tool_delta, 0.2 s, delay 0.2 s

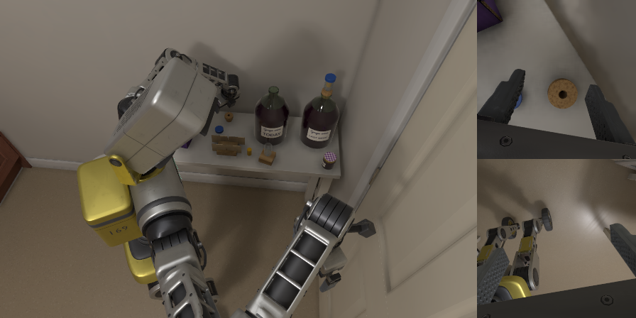R 139 709 241, 0 100 0, 37 0 -93, 110. L -93 1131 1110, -21 94 28, 80 0 60, 66. Camera 1221, -2 81 58, 100 2 0

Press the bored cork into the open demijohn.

R500500500500500500500 L492502514500499503500
